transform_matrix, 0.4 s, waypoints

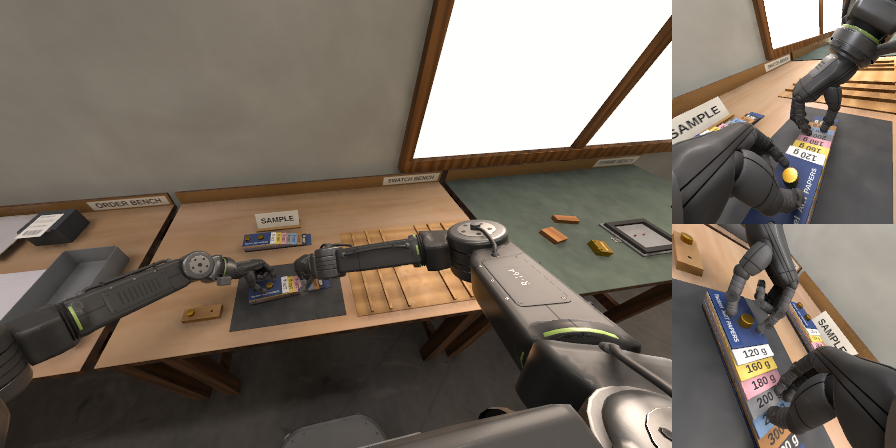R 505 14 29, 1 2 -100, 84 55 2, 14, tips 13 26 105, 17 53 106, 3 53 105, -11 54 102, -23 55 92. L 497 120 45, -30 -40 -87, -79 62 -1, 17, tips 13 -19 105, 13 -60 106, 5 -36 63, -8 -34 55, -18 -33 50. Base. Camera 130 -13 625, 70 -12 -70, -17 -98 0
right matrix: -0.547 0.837 0.015 0.505 0.837 0.547 0.020 0.014 0.009 0.023 -1.000 0.029; gripper: 0.014; thumb: 0.013 0.026 0.105; index: 0.017 0.053 0.106; middle: 0.003 0.053 0.105; ring: -0.011 0.054 0.102; little: -0.023 0.055 0.092
left matrix: -0.539 -0.787 -0.301 0.497 -0.679 0.617 -0.399 0.120 0.499 -0.011 -0.866 0.045; gripper: 0.017; thumb: 0.013 -0.019 0.105; index: 0.013 -0.060 0.106; middle: 0.005 -0.036 0.063; ring: -0.008 -0.034 0.055; little: -0.018 -0.033 0.050
base: 0.000 0.000 0.000

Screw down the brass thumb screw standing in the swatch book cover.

right matrix: -0.544 0.839 -0.002 0.504 0.839 0.544 0.002 0.011 0.003 0.000 -1.000 0.015; gripper: 0.020; thumb: 0.013 0.027 0.104; index: 0.019 0.062 0.107; middle: 0.003 0.054 0.107
left matrix: -0.626 -0.768 -0.135 0.497 -0.748 0.641 -0.176 0.118 0.221 -0.009 -0.975 0.046; gripper: 0.018; thumb: 0.012 -0.019 0.105; middle: 0.006 -0.037 0.062
